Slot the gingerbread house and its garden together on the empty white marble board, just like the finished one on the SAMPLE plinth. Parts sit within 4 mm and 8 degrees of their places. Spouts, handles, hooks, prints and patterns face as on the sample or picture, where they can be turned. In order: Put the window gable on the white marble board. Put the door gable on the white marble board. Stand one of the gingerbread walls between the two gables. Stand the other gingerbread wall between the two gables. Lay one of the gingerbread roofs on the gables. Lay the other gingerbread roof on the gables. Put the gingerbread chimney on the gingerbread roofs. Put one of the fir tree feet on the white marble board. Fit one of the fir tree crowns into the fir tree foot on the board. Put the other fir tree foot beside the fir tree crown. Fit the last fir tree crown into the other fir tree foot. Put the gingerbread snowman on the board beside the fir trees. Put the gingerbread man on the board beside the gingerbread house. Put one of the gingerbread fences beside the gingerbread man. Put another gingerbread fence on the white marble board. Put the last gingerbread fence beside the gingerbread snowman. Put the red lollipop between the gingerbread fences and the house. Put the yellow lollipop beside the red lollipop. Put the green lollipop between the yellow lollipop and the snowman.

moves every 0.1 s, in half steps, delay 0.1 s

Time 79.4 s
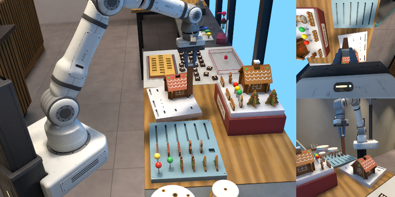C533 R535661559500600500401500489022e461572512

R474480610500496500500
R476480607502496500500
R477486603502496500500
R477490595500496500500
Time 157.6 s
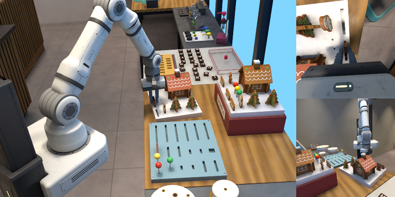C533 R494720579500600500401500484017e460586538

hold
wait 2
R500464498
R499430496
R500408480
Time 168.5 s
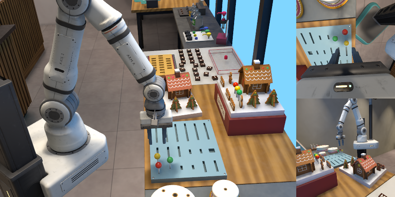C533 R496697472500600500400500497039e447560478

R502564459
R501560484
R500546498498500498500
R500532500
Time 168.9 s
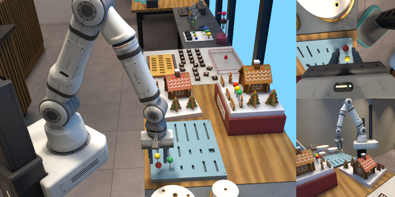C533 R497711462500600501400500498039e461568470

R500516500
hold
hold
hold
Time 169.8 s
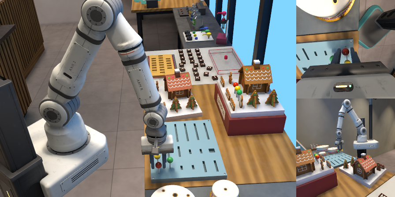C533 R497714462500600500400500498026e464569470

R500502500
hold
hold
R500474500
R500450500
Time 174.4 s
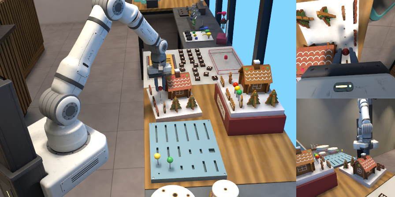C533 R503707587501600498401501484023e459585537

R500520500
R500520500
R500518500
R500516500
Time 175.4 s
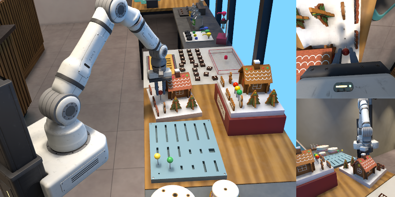C533 R503713587501600498401501484023e461588539

hold
hold
hold
hold
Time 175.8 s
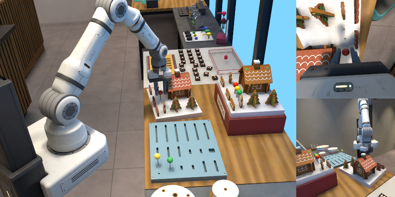C533 R503713587501600498401501484031e461588539

hold
hold
hold
hold
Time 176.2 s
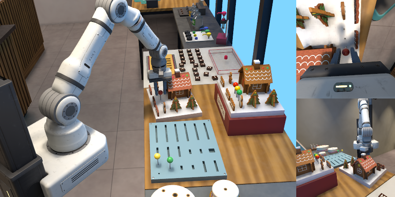C533 R503713587501600498401501484031e461588539

hold
R500466500
R499432496
R497414476
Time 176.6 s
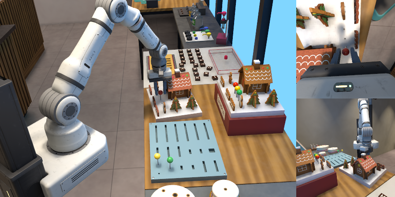C533 R503711588501600498401501484031e460587538

R496422452500502500507
R497440425500504500500
R495456407
R494472395500504502500
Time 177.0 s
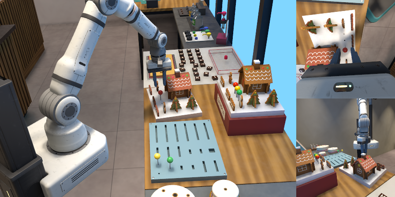C533 R502694576501600498401501485038e454573524

R493482391500504502500
R493490391498504500500
R493494391498504500500
R493498391500504500500
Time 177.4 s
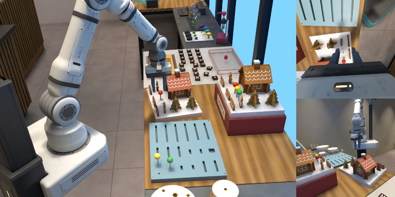C533 R501691556500600499401500488038e451567514

R493500389500504500500
R493502389500504500500
R495506391500504500500
R495510391498504500500
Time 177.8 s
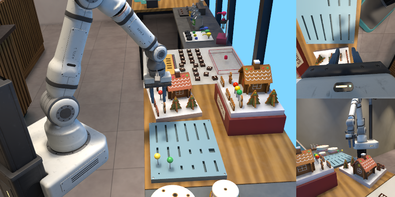C533 R499691533500600499400500491038e447562502

R493510391498504500500
R493512391500504500500
R493514391500504500500
R493518391500504500500
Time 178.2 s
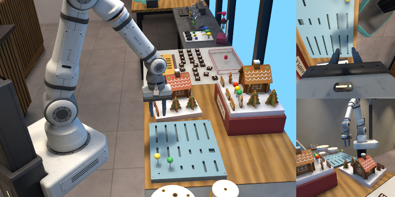C533 R498693511500600500400500493038e446560493

R493522391498504500500
R496526393498504500500
R497530396498504500500
R496538413500504500500
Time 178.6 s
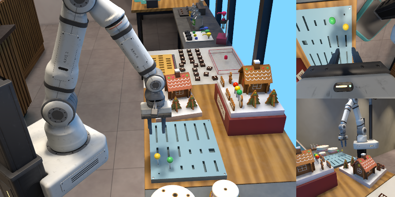C533 R497698488500600500400500496038e448560484

R496548433
R498554464
R501554485
R502544498
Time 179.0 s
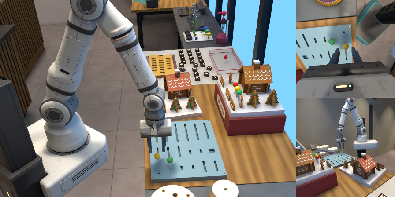C533 R496707474500600501400500498038e457564477

R500530500
hold
R500504502
hold
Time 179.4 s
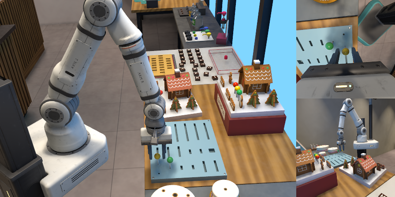C533 R496714474500600500400500498038e464568477

R500500500
R500498500500500500480
R502500500
R506502499
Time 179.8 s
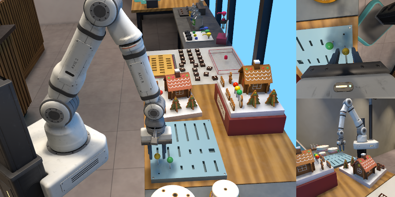C533 R496714474500600500400500498036e464568477

R504504499
hold
hold
R502476500500500500494
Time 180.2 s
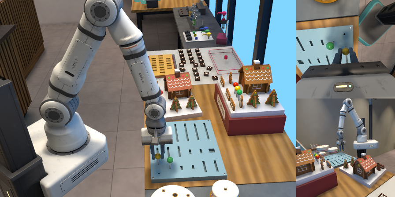C533 R496714474500600500400500498023e464568477

R502452500
R500458500
R498484500
hold
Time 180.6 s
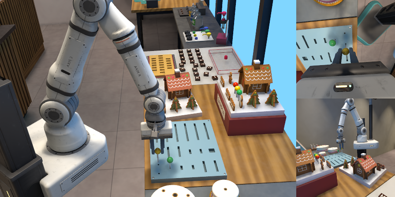C533 R496707474500600500400500498023e458565477

hold
hold
hold
R502480518
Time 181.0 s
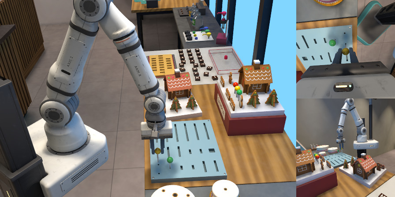C533 R497707474500600500400500498023e457565477

R502460540
R505452571500498498500
R507456591500496500500
R509462602500496502500
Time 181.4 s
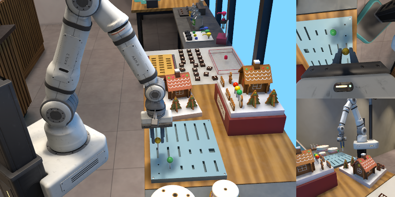C533 R497700484500600500400500497023e451562482

R508466607500496502500
R507470611500496500500
R507472611502496500500
R507476611502496502500
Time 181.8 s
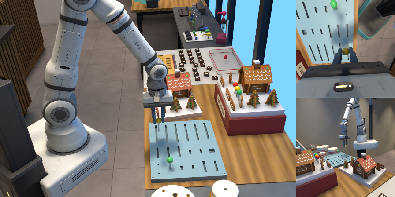C533 R499693506500600499400500494023e446560490

R509480611502494502500
R510484614
R510488614500496500500
R507492613500496500500
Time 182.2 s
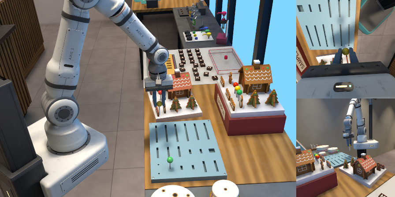C533 R500689529499600499400499491023e446561499

R507496613502496502500
R509500612502496502500
R509506612500496500500
R507516611500496500500
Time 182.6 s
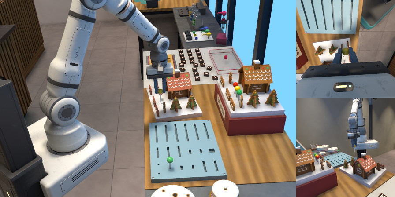C533 R502688553499600499401499488023e449565510

R506528607502496500500
R507542592502496500500
R506552576502496500500
R505556552
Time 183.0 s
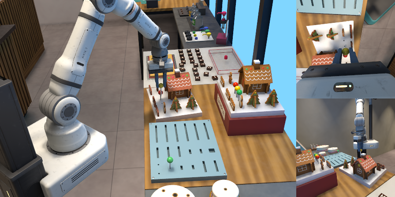C533 R504694573499600499401499485023e455573523

R502554530
R501542512
R501528504500498500500
R500514498
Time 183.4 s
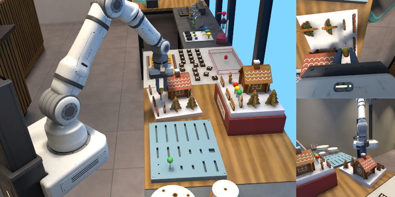C533 R504704580499600499401499484023e459581531

R500504498500500500500
hold
R500498500
hold
R500502500
R500506500
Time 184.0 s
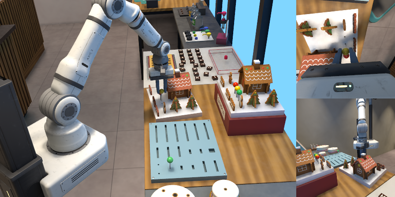C533 R504706579499600499401499484023e460582532

R500512500
R500516500
R500518498
R500520498
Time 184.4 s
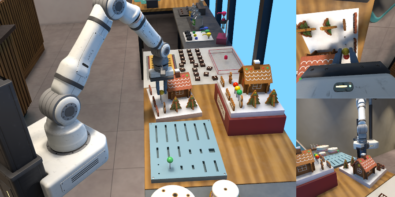C533 R504708580499600499401499484023e461583533

R500520500
R500518500
hold
hold
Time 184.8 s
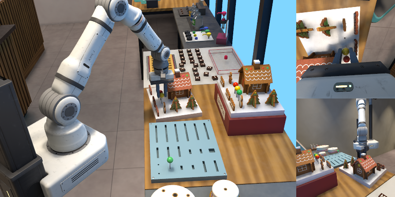C533 R504712579499600499401499484023e462585534

hold
hold
R498500500500500500511
hold
hold
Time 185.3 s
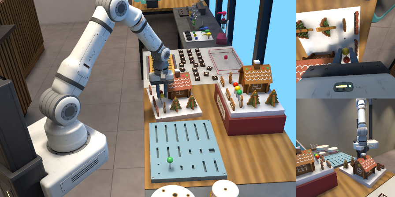C533 R504712579499600499401499484026e462585535

hold
hold
hold
hold
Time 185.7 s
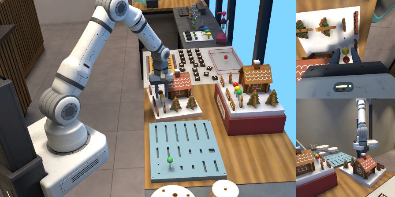C533 R504712579499600499401499484034e462585535

hold
hold
hold
R500464500
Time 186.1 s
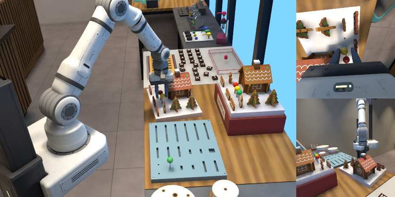C533 R504712579499600499401499484034e462585535

R501428494
R502416469
R501432438500502500504
R504450411500504500500
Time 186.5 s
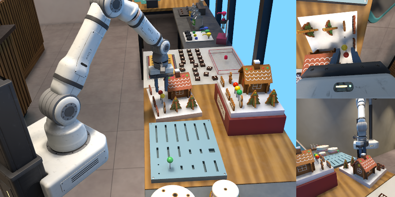C533 R504699575499600499401499484034e457576526

R504464393500504500500
R504474385500504500500
R504482385500504500500
R504488385500504500500
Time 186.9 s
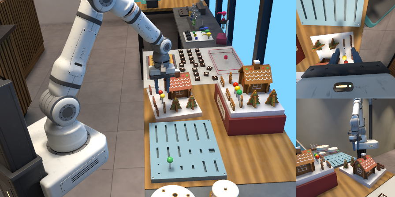C533 R505693556499600500401499487038e454569515

R504490383498504500500
R504494383498506500500
R504496383
R504500383500504498500
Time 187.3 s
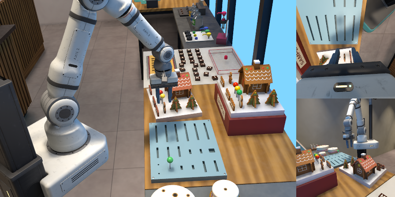C533 R506691532499600500401499490038e451564502

R504502383500504498500
R504506383498504500500
R506510382498504500500
R506514382498504498500
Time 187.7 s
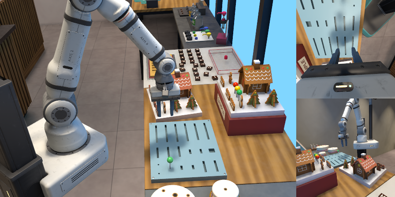C533 R506691508499600500400499493038e449562492

R504516383498506498500
R504522385
R506532391500504500500
R505548405
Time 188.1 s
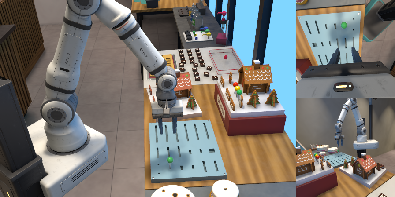C533 R507695484500600500400500496038e452562482

R503560426498502500500
R502566459
R503562485
R502548498
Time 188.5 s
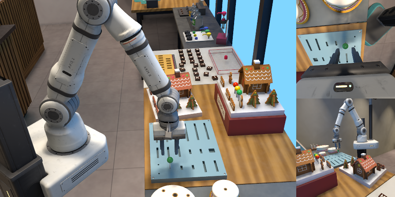C533 R507706468500600500400500498038e462567475

R500532500
R500516500
hold
hold
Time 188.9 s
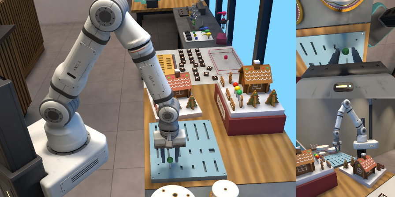C533 R508714468500600500400500498038e468571474

hold
R500502500500500500480
hold
R500502500
R498502500
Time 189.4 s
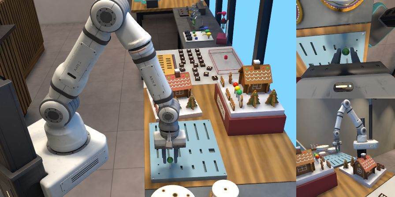C533 R508714468500600500400500498025e469572474

hold
hold
R500474500500500500494
R500450500
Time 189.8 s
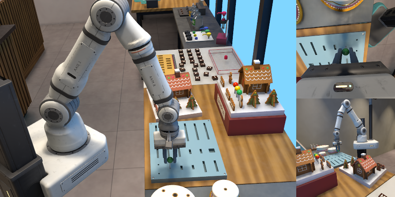C533 R508714468500600500400500498023e469571474

R498458500
R500484500
hold
hold
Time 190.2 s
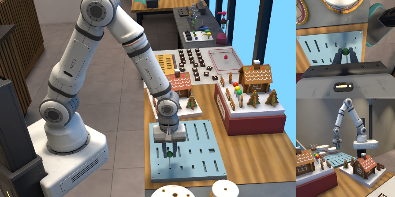C533 R508707468500600500400500498023e463568475

R498480519
R498462539
R498452568500498500500
R498454588500496500500
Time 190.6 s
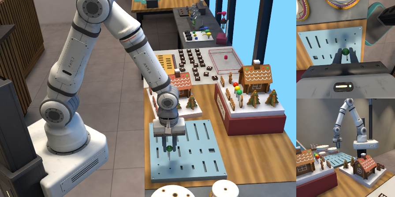C533 R507702473500600499400500498023e459566477

R499458602500496500500
R498464607500496500500
R498468609502496500500
R499472611502494500500
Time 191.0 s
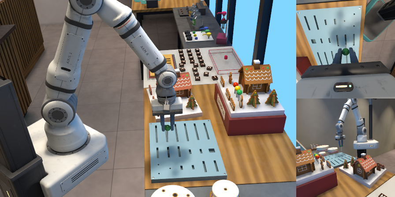C533 R507694494500600498400500495023e451562486

R497476611
R497478611500496498500
R499482613500496498500
R499486613502496500500
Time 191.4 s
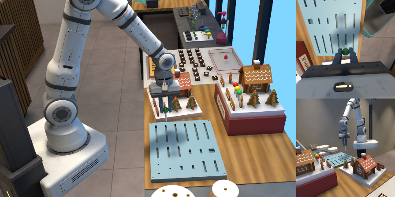C533 R506688517502600498400501492023e448561494

R499490613502496500500
R497494613500494500500
R497500613
R499508613500496500500
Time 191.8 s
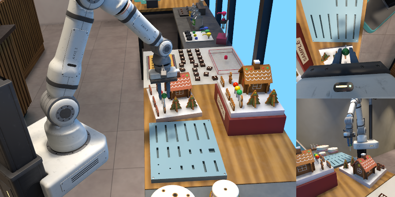C533 R506687541502600498401502488023e449563504

R499518611502496500500
R498530605502496500500
R499546590502496498500
R499558572500496498500
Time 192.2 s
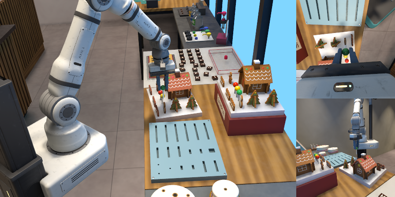C533 R505691563502600498401502486023e453569517

R499562543
R501558522502498500500
R502542508
R500528502
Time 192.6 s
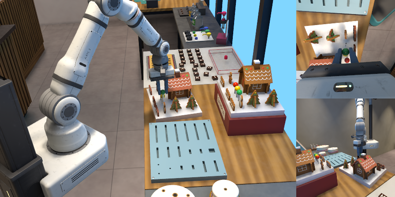C533 R505703571503600498401503484023e458577527

R498514498
hold
hold
hold
R500502500
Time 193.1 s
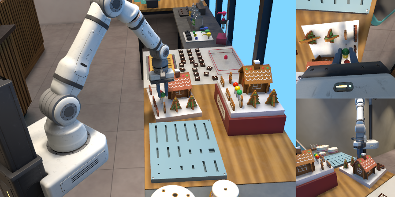C533 R505706571503600498401503484023e460579528

R500506500
R500512500
R500516500
R500518500
